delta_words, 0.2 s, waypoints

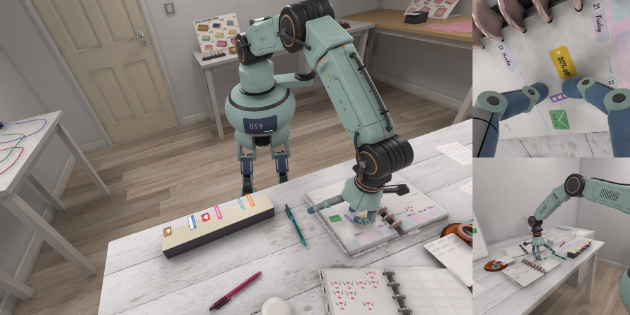R 249 568 414, 0 98 21, -55 17 -81, 81, tips 0 -12 147, 18 11 146, -98 56 127. Base. Camera 1353, -9 62 78, 99 14 0

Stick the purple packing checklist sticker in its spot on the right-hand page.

R left 3 near 1 open 1t500500500i500501500m501500501 B500500500
